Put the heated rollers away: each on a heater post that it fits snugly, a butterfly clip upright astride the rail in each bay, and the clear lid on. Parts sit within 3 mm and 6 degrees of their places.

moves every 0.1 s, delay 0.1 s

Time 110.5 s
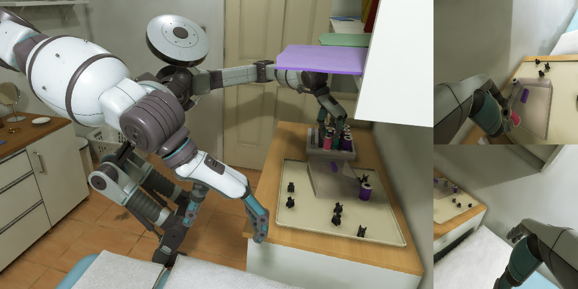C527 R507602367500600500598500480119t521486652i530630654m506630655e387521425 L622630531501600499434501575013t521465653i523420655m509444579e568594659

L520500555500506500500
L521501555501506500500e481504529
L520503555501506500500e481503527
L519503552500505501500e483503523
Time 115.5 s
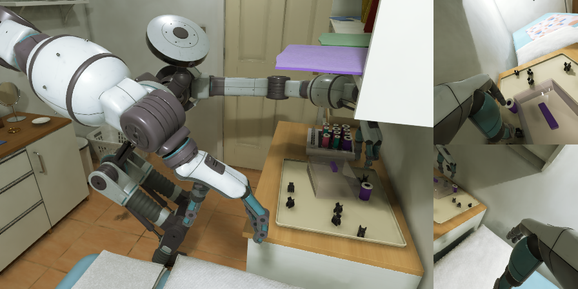C527 R507602367500600500598500480119t521486652i530630654m506630655e387521426 L644641494499600500497500600031t521478653i521406655m509446593e581603611

L503512462500508499500e498501452
L502517476500505499500
L502517490
L500513498
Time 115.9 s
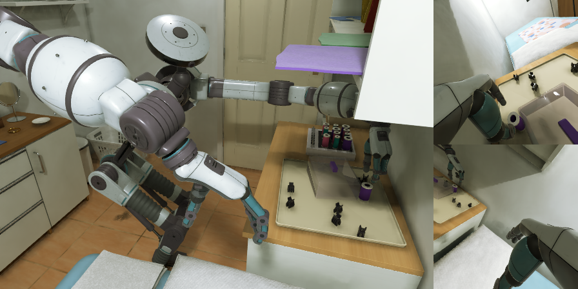C527 R507602367500600500598500480119t521486652i530630654m506630655e387521426 L645646480499600500508500600031t521478653i521406655m509446593e580603591

L500507501
hold
hold
hold
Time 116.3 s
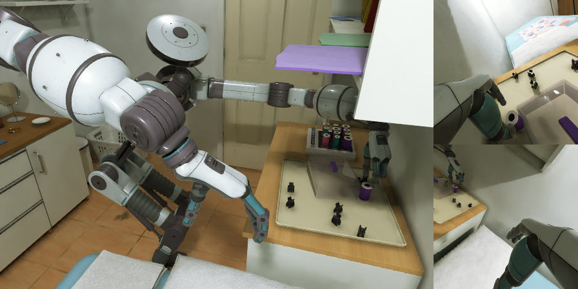C527 R507602367500600500598500480119t521486652i530630654m506630655e387521426 L645649480500600500507500600031t521478653i521406655m509446593e580606591

hold
hold
L500510500
L500520500t500498500i500502500
L500524500t500495500i500505500
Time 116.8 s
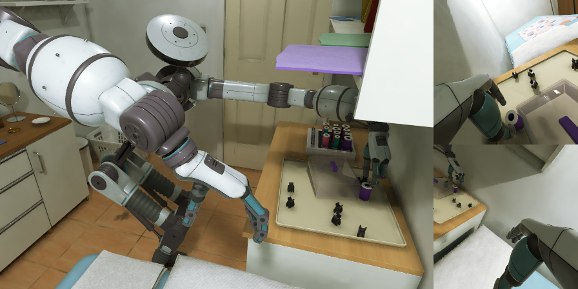C527 R507602367500600500598500480119t521486652i530630654m506630655e387521425 L645651480500600500507500600031t521478653i521406655m509446593e580606591

L500518500
L500509500t500496500i500505500
Lt500496500i500505500
L500500500i501505500
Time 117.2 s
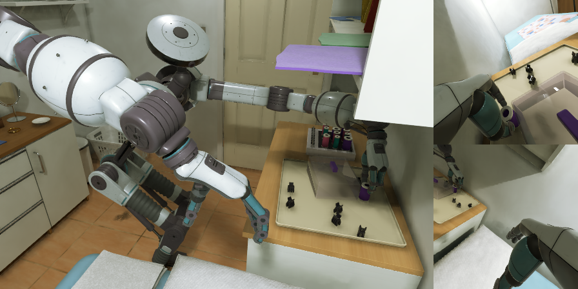C527 R507602367500600500598500480119t521486652i530630654m506630655e387521425 L645657480500600500507500600023t521473653i522412655m509446593e580611591

Lt500496500i501505500
Lt500496500i501505500
Lt500496499i500504499m500500499
Lt501491498i501509498m500500496
Lt501487497i502513496
